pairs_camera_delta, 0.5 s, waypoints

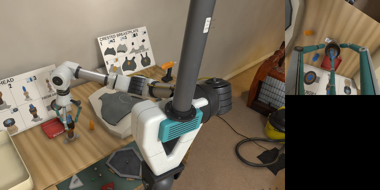R -387 150 1230, -6 80 60, -81 31 -50, 60, tips 0 -37 199, 31 18 200, -31 18 199. Camera 1800, 7 -80 -60

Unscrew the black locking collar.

position x=+0 y=+0 z=+0 rotation rx=-1.7 ry=+19.1 rz=+14.3 grip=-23 thumb thumb_x=+0 thumb_y=+7 thumb_z=+0 index index_x=-3 index_y=-1 index_z=+0 middle middle_x=+7 middle_y=-4 middle_z=+0
